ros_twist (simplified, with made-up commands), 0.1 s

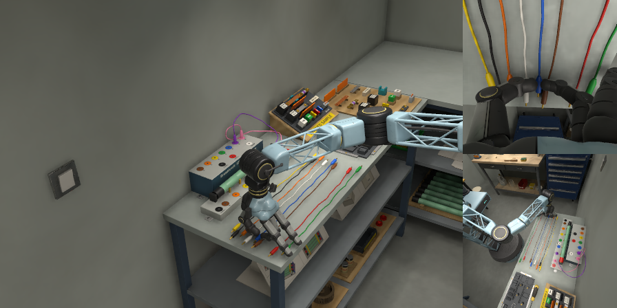R 758 246 8, 0 -1 -100, -99 10 0, 4, tips 0 -16 159, 30 123 159, 0 11 161, -30 125 157. Base. Camera 141 1331 1099, 46 -71 -52, -86 -51 -7

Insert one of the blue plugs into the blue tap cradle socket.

twist: {linear: {x: -0.001, y: 0.001, z: 0.052}, angular: {x: 0.00, y: 0.00, z: 0.00}}
gripper: {position: 0.000}
thumb: {thumb_x: 0.000, thumb_y: 0.022, thumb_z: -0.008}
index: {index_x: 0.000, index_y: 0.000, index_z: 0.000}
middle: {middle_x: 0.000, middle_y: -0.007, middle_z: -0.011}
ring: {ring_x: 0.000, ring_y: -0.011, ring_z: 0.011}
cmd_vel: {linear: {x: 0.000, y: 0.000}, angular: {z: 0.00}}
